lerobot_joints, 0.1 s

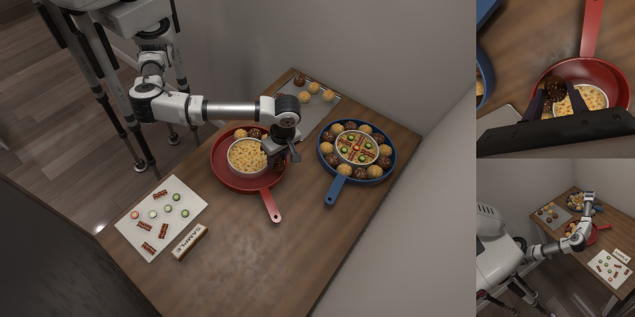R joints 45 106 -90 84 -75 92 54, 813 -25 90, 1 0 -100, -27 -96 0, 43. Torso joints 574. Camera 1032 -456 830, -36 40 -84, 75 66 0
{"j1.pos": 45.4, "j2.pos": 105.6, "j3.pos": -89.7, "j4.pos": 83.6, "j5.pos": -74.8, "j6.pos": 91.7, "j7.pos": 54.3, "grip.pos": 39, "t1.pos": 574.2}

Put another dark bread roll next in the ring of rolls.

{"j1.pos": 46.4, "j2.pos": 105.4, "j3.pos": -90.1, "j4.pos": 82.8, "j5.pos": -75.3, "j6.pos": 91.8, "j7.pos": 52.1, "grip.pos": 38, "t1.pos": 574.2}
